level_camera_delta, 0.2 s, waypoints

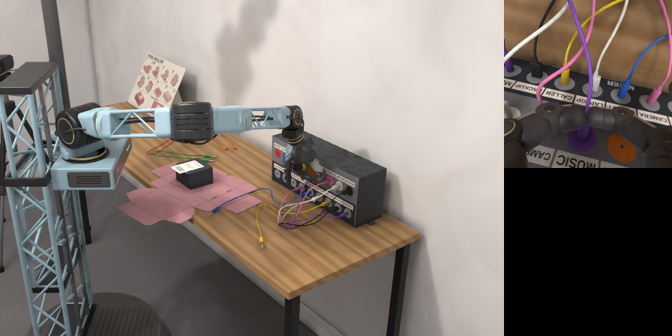R 220 984 2014, 35 93 11, -66 16 74, 0, tips 0 -14 157, 30 98 175, 0 8 159, -30 103 173. Base. Camera 1112, 0 42 91, 100 0 0

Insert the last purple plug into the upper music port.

R505500506500500500500t500518488i500497501m500472479r500505496 B500500500
